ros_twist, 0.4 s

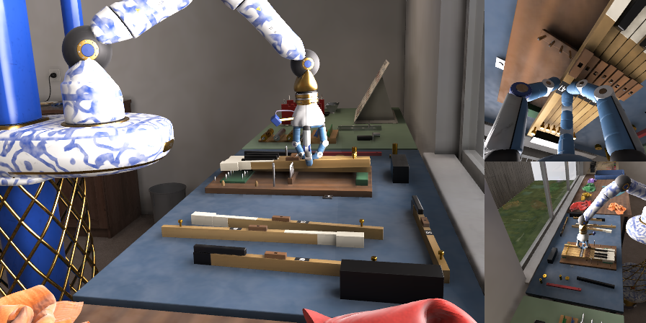R 550 221 832, 4 -2 -100, 1 100 -2, 8, tips 0 -17 146, 6 7 143, -6 7 143. Base. Camera 684 -1070 1137, -23 94 -23, 97 23 -5

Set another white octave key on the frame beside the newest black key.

twist: {linear: {x: 0.000, y: -0.001, z: 0.003}, angular: {x: 0.00, y: 0.00, z: 0.00}}
gripper: {position: 0.019}
thumb: {thumb_x: 0.000, thumb_y: -0.017, thumb_z: 0.002}
index: {index_x: 0.020, index_y: 0.011, index_z: 0.004}
middle: {middle_x: -0.020, middle_y: 0.011, middle_z: 0.004}
cmd_vel: {linear: {x: 0.000, y: 0.000}, angular: {z: 0.000}}
